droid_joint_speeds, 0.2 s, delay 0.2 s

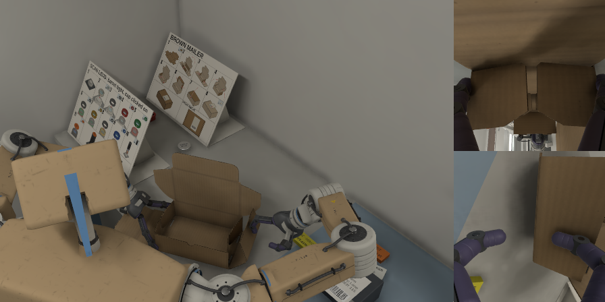R joints 101 53 -112 87 -49 37 44, 434 -255 867, -1 64 -77, 0 77 64, 51, tips 0 -35 133, 0 33 133. L joints 95 28 -122 93 -16 19 -18, 420 44 822, -1 -72 -69, 100 -1 0, 126, tips 0 85 140, 0 -77 145. Torso joints 429. Base. Camera -470 -447 1983, 72 24 -65, 31 -95 0

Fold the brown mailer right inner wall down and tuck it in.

[-0.26, -0.09, 0.24, 0.11, 0.27, -0.11, 0.21, 0.58, 0.000, 0.000, 0.000, 0.000, 0.000, 0.000, 0.00, 0.00, 0.00, 0.00, 0.00, 0.00, 0.00, 0.00, 0.000, 0.000, 0.000, 0.000, 0.000, 0.000, 0.000, 0.000, 0.000, 0.00]
